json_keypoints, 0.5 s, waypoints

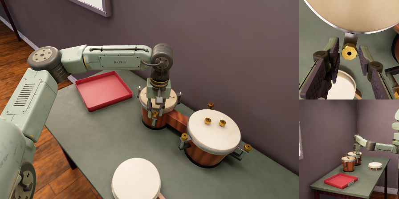R 619 -303 177, 0 0 -100, 11 -99 0, 30. Base. Camera 122 -303 697, 74 4 -68, 12 -99 7
{"arm": {"points": [619.7, -302.6, 297.4, 616.6, -277.9, 177.4, 622.2, -327.2, 177.4]}, "base": [0.0, 0.0, 0.000]}

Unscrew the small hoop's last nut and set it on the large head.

{"arm": {"points": [619.5, -302.4, 297.7, 622.9, -283.3, 177.7, 615.6, -322.2, 177.8]}, "base": [-0.1, 0.0, 0.000]}
